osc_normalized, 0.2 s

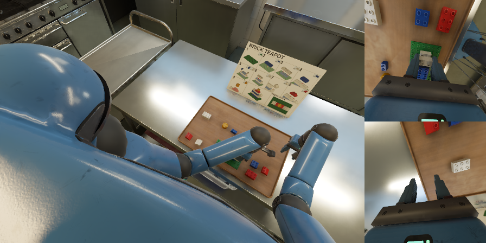R 593 -240 933, 0 0 -100, 7 100 0, 46. L 453 -53 921, 0 0 -100, -100 -1 0, 31. Base. Camera 85 38 1696, 41 28 -87, 57 -82 0

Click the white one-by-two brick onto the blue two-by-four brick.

[0.000, 0.000, 0.000, 0.000, 0.000, 0.000, 0.03, 0.001, 0.007, -0.030, 0.000, 0.000, 0.000, 1.00, 0.000, 0.000, 0.000]
